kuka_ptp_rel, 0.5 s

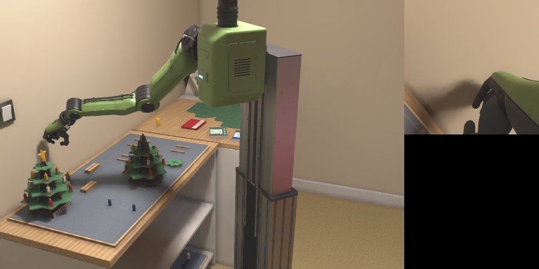R joints 24 35 59 -55 25, 550 -568 201, -10 -27 -96, 80 -60 9, 13, tips 18 27 107, 17 67 108, 6 44 74, -10 40 66. Torso joints 911. Base. Camera 691 1251 949, -37 -85 -38, -91 41 -1

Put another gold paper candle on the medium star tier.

PTP_REL {A1 0.09, A2 -0.23, A3 -0.84, A4 0.78, A5 -0.06}
GRIP(12.9)
SET_torso({t1 -49.2})
